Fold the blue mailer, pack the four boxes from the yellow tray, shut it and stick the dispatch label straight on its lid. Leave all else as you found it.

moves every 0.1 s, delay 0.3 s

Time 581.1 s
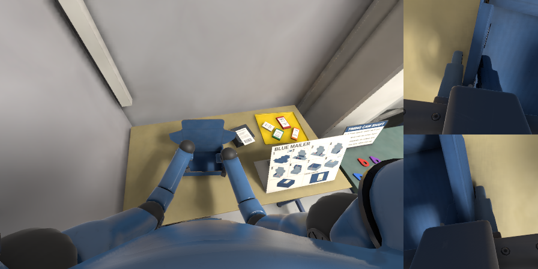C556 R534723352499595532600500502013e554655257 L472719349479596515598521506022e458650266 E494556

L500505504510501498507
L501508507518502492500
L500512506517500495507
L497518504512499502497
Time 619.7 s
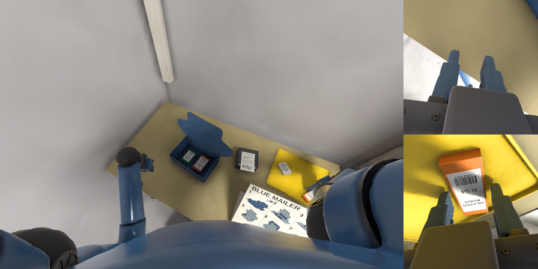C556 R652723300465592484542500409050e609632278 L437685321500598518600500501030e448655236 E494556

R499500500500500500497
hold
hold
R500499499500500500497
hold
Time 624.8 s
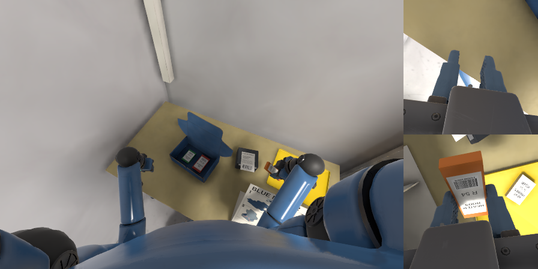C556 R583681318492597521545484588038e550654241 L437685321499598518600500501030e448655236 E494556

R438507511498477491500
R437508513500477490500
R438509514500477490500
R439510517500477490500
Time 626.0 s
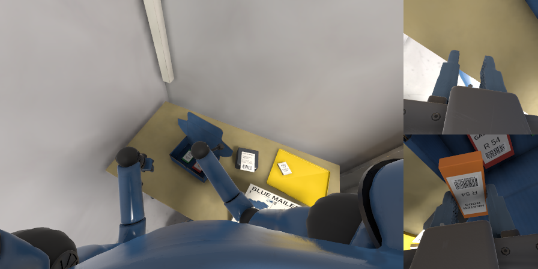C556 R508701341521594526433494574038e545653263 L437685321500598518600500501030e448655236 E494556

R498526504501494498500
R499515501
R500507500
R500504500500500501512
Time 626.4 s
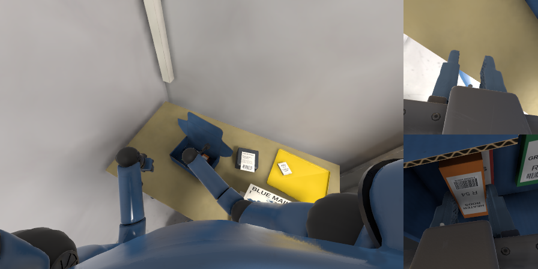C556 R503718346523592531419501559038e540652268 L437685321500598518600500501030e448655236 E494556

hold
R500500500500500500500
hold
R500500500
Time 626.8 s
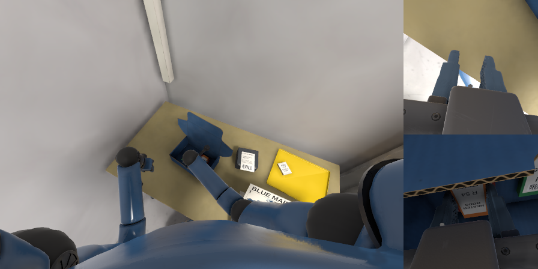C556 R503720347522592531419500558040e540652268 L437685321500598518600500501030e448655236 E494556

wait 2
R500483500500503501500
R502465498500507502520
R509453490500513502500
R519448481500517503500
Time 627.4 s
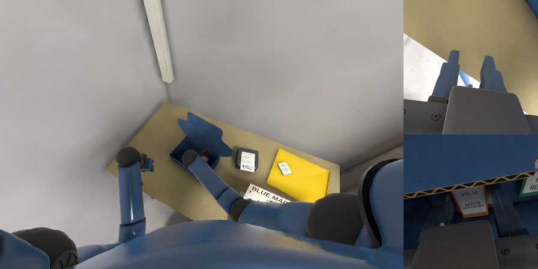C556 R503719346522592531419500559050e540652268 L437685321500598518600500501030e448655236 E494556

R532453473500519505500
R543463468499521506500
R552473468499521505500
R557480471499519505500
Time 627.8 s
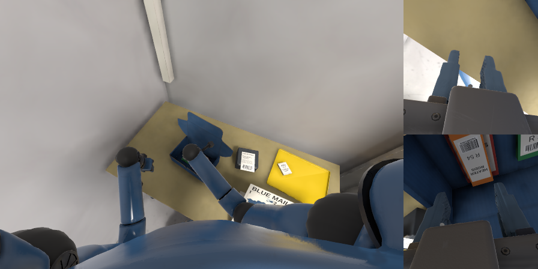C556 R508699341524593527433496574070e546654262 L437685321500598518600500501030e448655236 E494556

R560484476499518506500
R562487480500518506500
R563488483501517506500
R563489486502516506500
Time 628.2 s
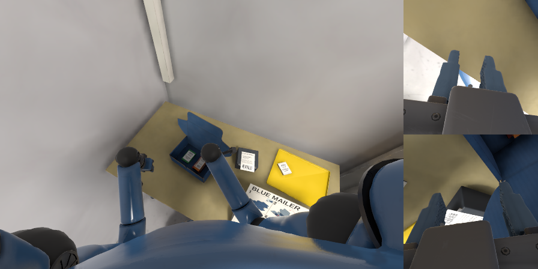C556 R531687328521596520457491590070e556655248 L436685321500598518600500501030e448655236 E494556

R564489489503516506500
R565489490504516506500
R565488492505516505500
R565487493507515505500
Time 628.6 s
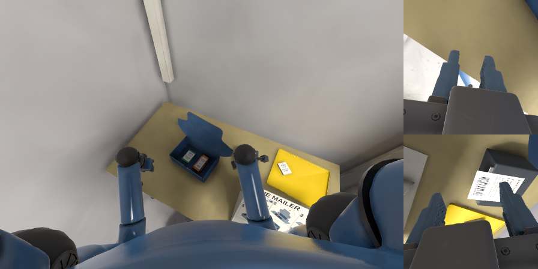C556 R558682322515597517482486597070e555654237 L437685321500598518600500501030e448655236 E494556

R565486493509515505500
R565484493510515505500
R564482492511514505500
R563481489512513505500
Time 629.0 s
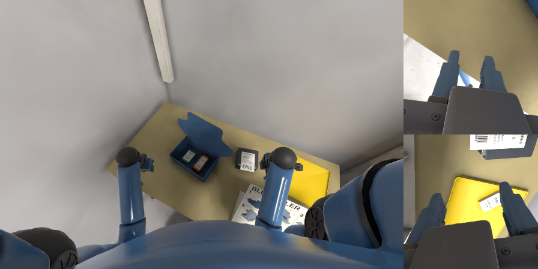C556 R586677318510597523506476597070e549654240 L437685321500598518600500501030e448655236 E494556

R563480487513512505500
R563479485514512505500
R561478483514511505500
R560477482513511505500
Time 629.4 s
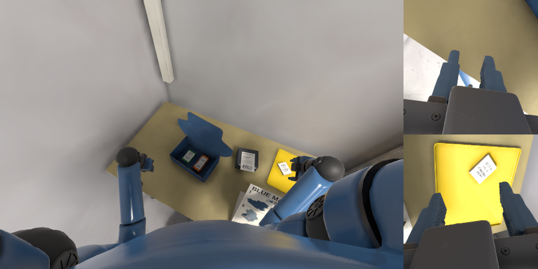C556 R613669314508592538528462588070e555655251 L437685321500598518600500501030e448655236 E494556

R561478482513510506500
R561480483512510508500
R561486487507511510500
R561494494502511512500
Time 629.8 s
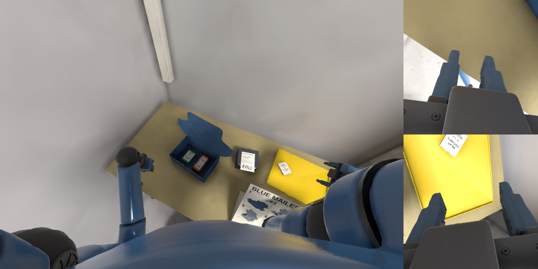C556 R639659307508583555545448572070e573653255 L437685321500598518600500501030e448655236 E494556

R550511510491511514500
R534528526480512516500
R513539536473513513500
R493544538469512509500
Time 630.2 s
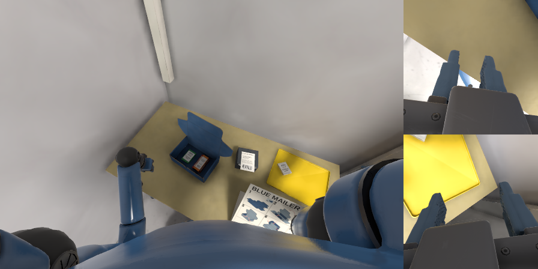C556 R666655303503580560564452560070e597644258 L437685321500598518600500501030e448655237 E494556

R476545536469512505500
R466543531471512501500
R460540525474512498500
R456539522477512496500
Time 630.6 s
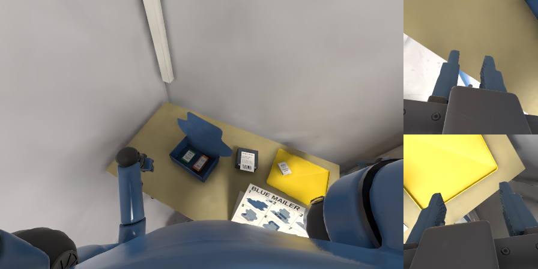C556 R669672318494597524581490558070e601638274 L436685321499598518600500501030e448655236 E494556

R454538519479511495500
R453538518480511493500
R453538516482510491500
R455538515484509490500
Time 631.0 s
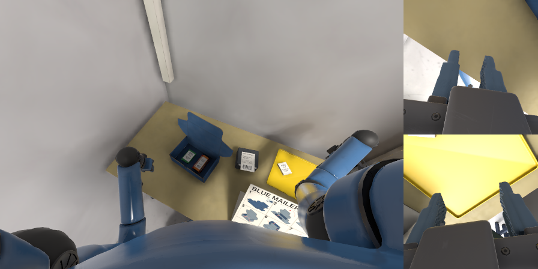C556 R652690329498599487590507542070e592640285 L437685321500598518600500501030e448655236 E494556

R463533512488508491500
R473527508492506493500
R486515503496503496500
R497504501
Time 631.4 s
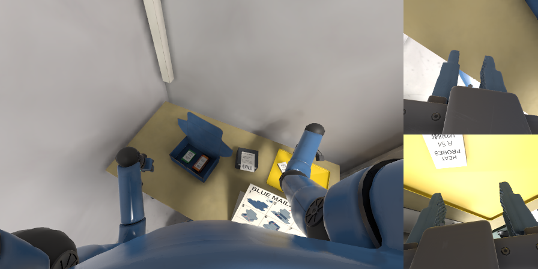C556 R632707336508592461596503527070e583638294 L437685321500598518600500501030e448655236 E494556

R500500500
hold
R500501500500500500497
R501506499
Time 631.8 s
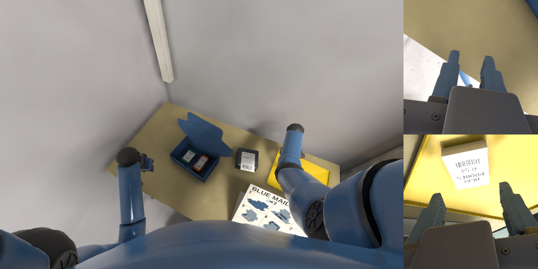C556 R627713337511589455597499523070e582637297 L437685321500598518600500501030e448655236 E494556

R502511499
R502514498
R502514499
R501512499500500500497
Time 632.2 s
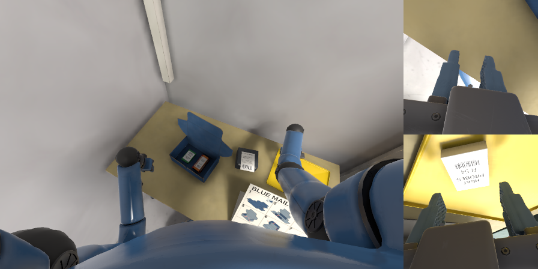C556 R627714337511589455597500523070e583636298 L437685321500598518600500501030e448655236 E494556

R500509499
R500508500
R500508500
hold
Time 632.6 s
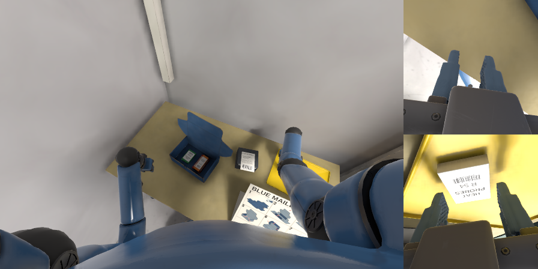C556 R627720337511589455597500523064e584633301 L436685321500598518600500501030e448655236 E494556

hold
R500500500501500500497
hold
hold
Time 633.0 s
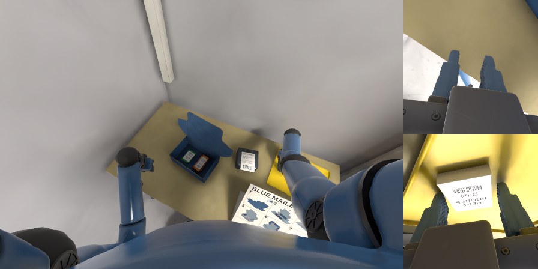C556 R627723337511589455597500523064e586632303 L437685321500598518600500501030e448655236 E494556

hold
R500500500500500500497
hold
R500499500500500500497
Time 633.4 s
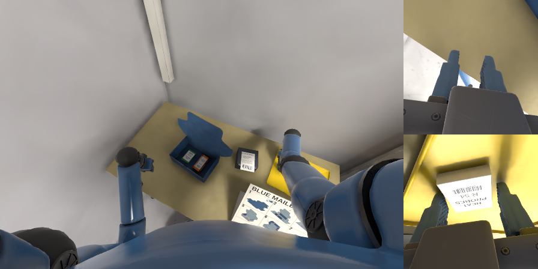C556 R627723337511589456597499523061e585632302 L437685321500598518600500501030e448655236 E494556

R500499500
R500500500500500500497
hold
R500500500500500500497
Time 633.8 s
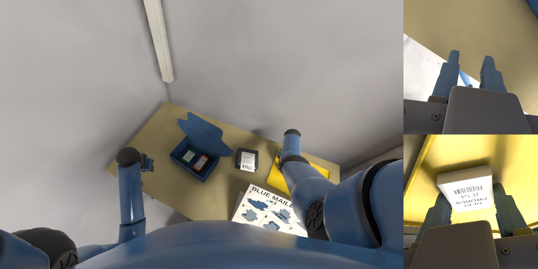C556 R627723337511589456597499523055e585632302 L437685321500598518600500501030e448655236 E494556

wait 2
R500499500
R500496500
R500491500
R500484500
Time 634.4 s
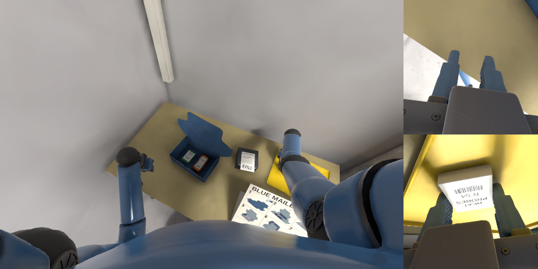C556 R627723337511589456597500523053e585632302 L437685321500598518600500501030e448655236 E494556

R500479499
R500485499
hold
R500499500
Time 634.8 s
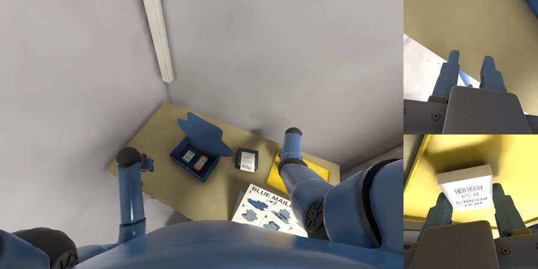C556 R627718337511589456597500523053e583636298 L437685321500598518600500501030e448655236 E494556

hold
R502498500500499501500
R511489497503498503500
R522477494508497505500
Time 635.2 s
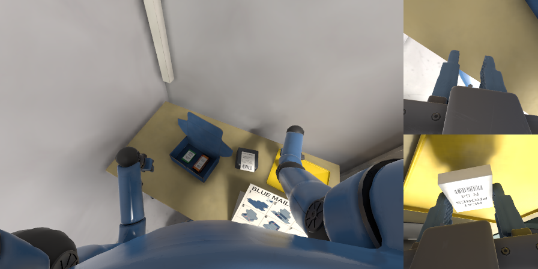C556 R627715337511589456597499523053e583636298 L437685321500598518600500501030e448655236 E494556

R532468490512495507500
R541461487515492509500
R544459484517491508500
R544459483519491507500
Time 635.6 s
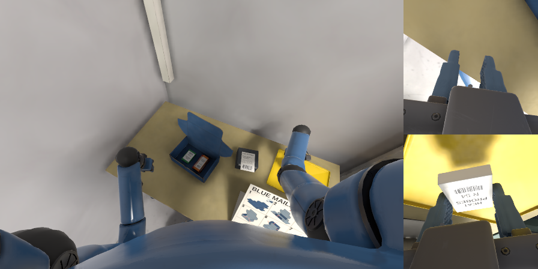C556 R632710335508592461597502525053e584638293 L437685321500598518600500501030e448655236 E494556

R542460482520490506500
R541458480521490504500
R537456477523489502500
R533454474525488500500
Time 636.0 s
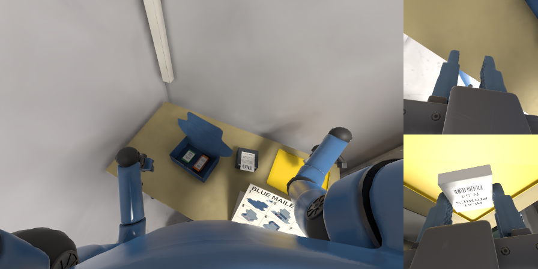C556 R653691328499600490591505541053e594640282 L436685321500598518600500501030e448655236 E494556

R524453472527488496500
R512453470529488493500
R493457472528487489500
R474462476524487485500
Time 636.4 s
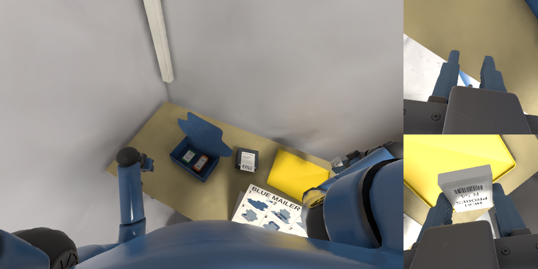C556 R669671318496596526583489555053e602639269 L436685321500598518600500501030e448655236 E494556

R454476488516487484500
R441490501507487485500
R436503511499488487500
R437511516493488490500
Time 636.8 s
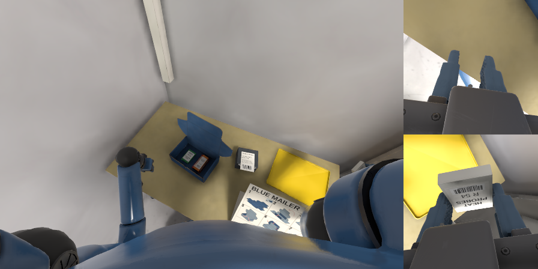C556 R663653306504580560565452559053e589648257 L436685321499598518600500501030e448655237 E494556

R438516517490489493500
R439518517489489494500
R439518516489489494500
R438518515488489494500
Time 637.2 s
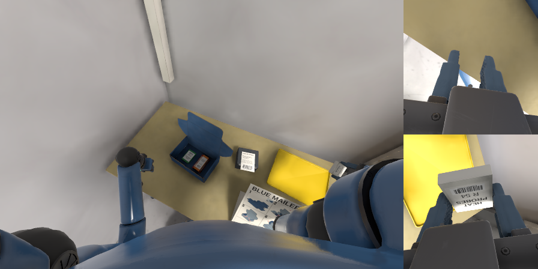C556 R637655310508581559543444571053e568654255 L437685321500598518600500501030e448655236 E494556

R438517513488488495500
R438516511489488495500
R438516509490488495500
R438516507490487496500
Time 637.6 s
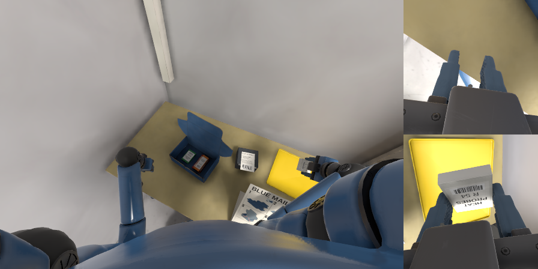C556 R609663317507589545526455586053e552655248 L437685321499598518600500501030e448655236 E494556

R438516505491486496500
R437516504492486495500
R437516504493486495500
R438517505494486495500
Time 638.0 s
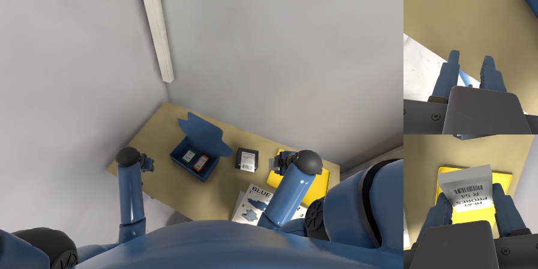C556 R582670321508595531505468595053e550654238 L437685321500598518600500501030e448655236 E494556

R438519508495485495500
R439521510496485495500
R441523513498485494500
R442524516499485494500
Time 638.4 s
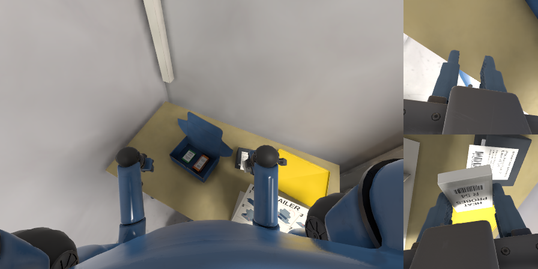C556 R559676322510596524485477596053e556654236 L437685321499598518600500501030e448655237 E494556

R443525519500485493500
R445525523500485493500
R446525528501485492500
R448525533501485492500
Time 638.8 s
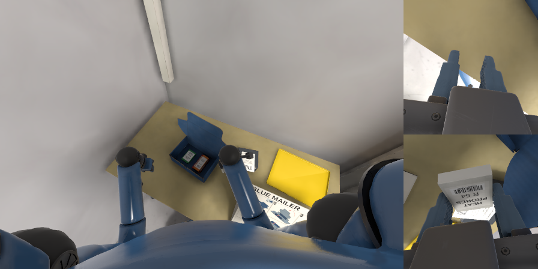C556 R530687329516596524458485590053e556655249 L437685321499598518600500501030e448655236 E494556

R451525537501484492500
R454525539502485492500
R458527538502486493500
R462529536501487494500
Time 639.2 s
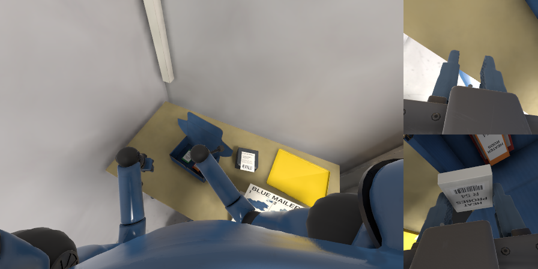C556 R507698341522593529437491577053e543653265 L437685321499598518600500501030e448655236 E494556

R469529530501489494500
R476527522501492496500
R486521512500496498500
R495514505
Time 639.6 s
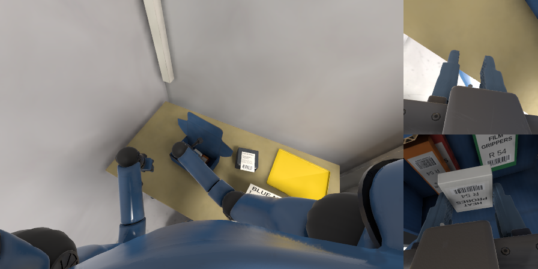C556 R490711357526590536422498563053e527645280 L437685321499598518600500501030e448655236 E494556

R500508501
R501504500500500501512
R501502501
hold
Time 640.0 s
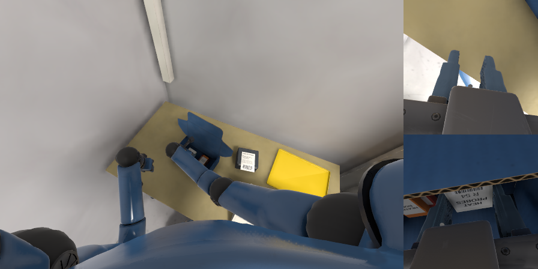C556 R485719361528588538419501558053e521641285 L437685321500598518600500501030e448655236 E494556

hold
hold
hold
hold
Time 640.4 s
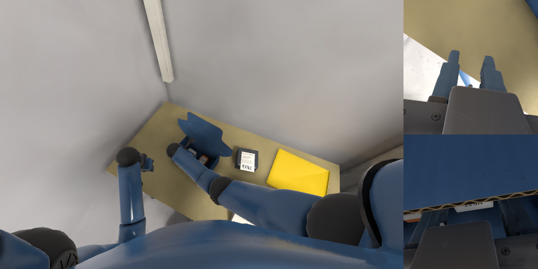C556 R485720361527589538419500558065e521641285 L437685321500598518600500501030e448655236 E494556

R500487499
R501474498501502501500
R503468492502513506500
R507466485504525511500
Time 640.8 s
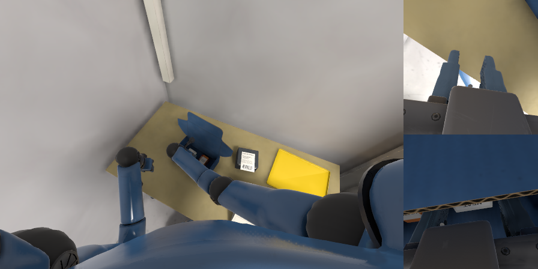C556 R485719361527589537419500558065e522641284 L437685321500598518600500501030e448655236 E494556

R508467481505531513500
R509470479504533514500
R508471479504533514500
R508471480504532513500
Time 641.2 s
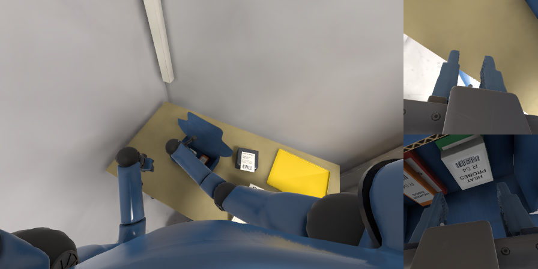C556 R486705357526590535436488576065e528646278 L437685321500598518600500501030e448655236 E494556

R507475483503527512500
R506482487503521509500
R503490493502512504500
R501497497500504501500
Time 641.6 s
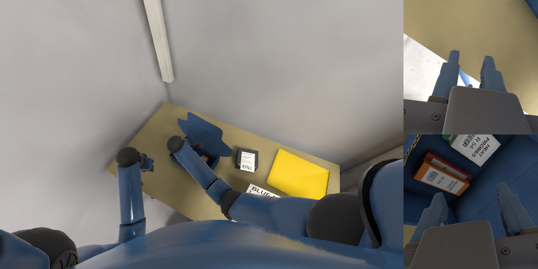C556 R490692348522593530482474595065e533649273 L437685321500598518600500501030e448655236 E494556

hold
hold
hold
B500501499
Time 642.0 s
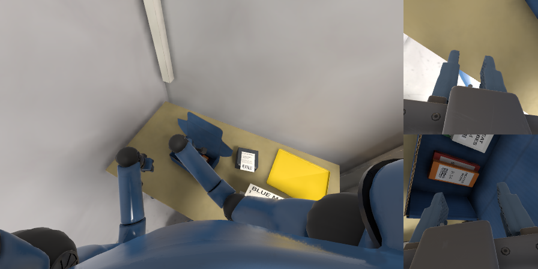C556 R491689345520594528498471596065e534649273 L437685321500598518600500501030e448655236 E494556

B500505494
B500511485
B500519473
B501527462
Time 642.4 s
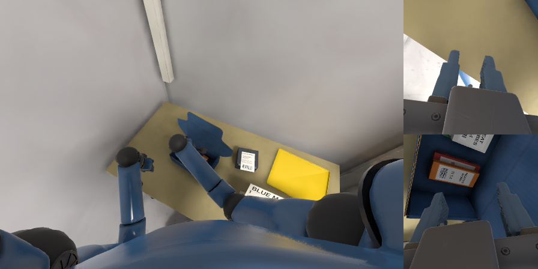C556 R491689345520594528498472596065e533649273 L436685321500598518600500501030e448655236 E494556

B502535452
B502540444
B502545437
B503549431
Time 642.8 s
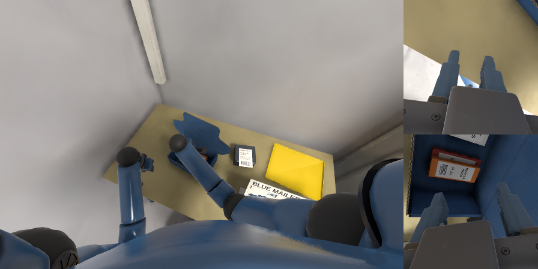C556 R490689346520594528498472596065e533649273 L436685321499598518600500501030e447655237 E494556

B504552426
B504553423
B504554422
B504554423
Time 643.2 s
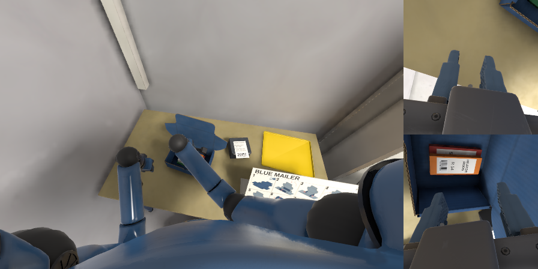C556 R491689346520594528498472596065e533649273 L436685321499598518600500501030e448655237 E494556

B503553426
B503550429
B503545435
B502540442
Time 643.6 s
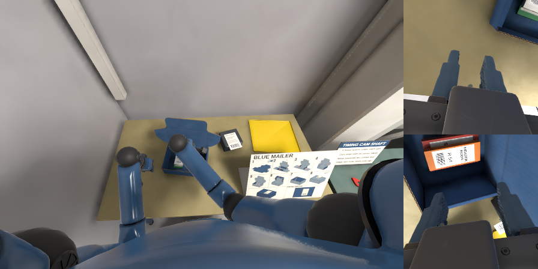C556 R491689346520594528498472596065e534649273 L437685321500598518600500501030e448655237 E494556

B501534451
B501527461
B501520471
B500513482
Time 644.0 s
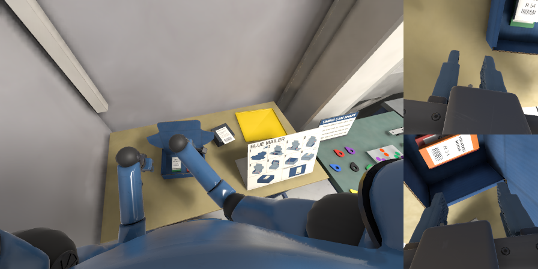C556 R491689345520594528498472596065e534649273 L437685321500598518600500501030e449655236 E494556

B499505492
hold
hold
hold
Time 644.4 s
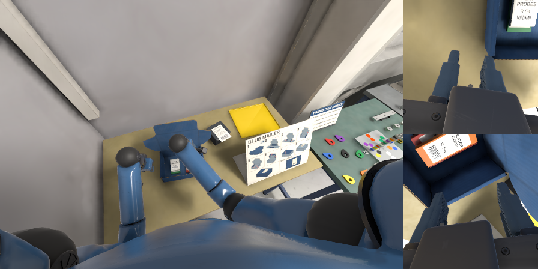C556 R491689345520594528498472596065e534649273 L437685321500598518600500501030e449655236 E494556

hold
hold
hold
hold
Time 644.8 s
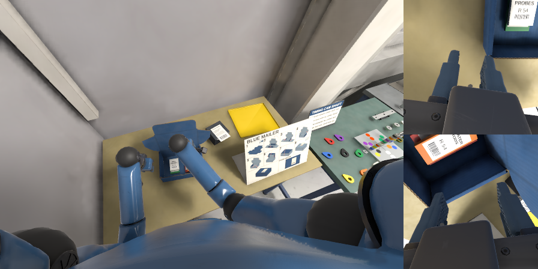C556 R490689346520594528498472596065e533649273 L436685321499598518600500501030e447655236 E494556

hold
hold
R503498502498509505495 L503505506501498501510
R505495504496520510500 L505512512503496502500
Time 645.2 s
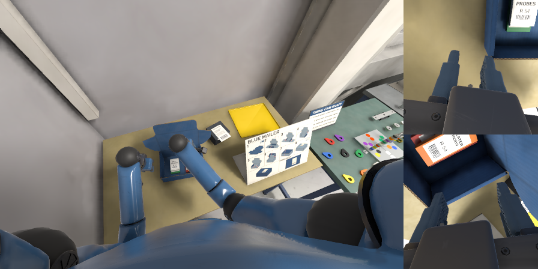C556 R491689345520594528498472596065e534649273 L437685321500598518600500501030e448655236 E494556

R506493507494528514500 L508518517505494503500
R507491509493533517500 L510521520505493504500
R508489510492536518500 L510521522506493504500
R508488510492537518500 L510521523506493504500
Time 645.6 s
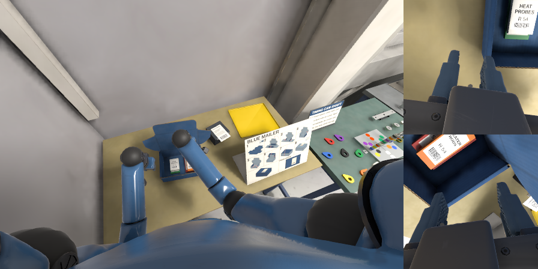C556 R493687347514597519526478594060e534649276 L439690326496597522600503507030e448655237 E494556

R508487510492537517500 L510522521506492504500
R508486510491537517500 L509523519506493504500
R509485509490537517500 L504525512504496503500
R509485509489537516500 L499526506
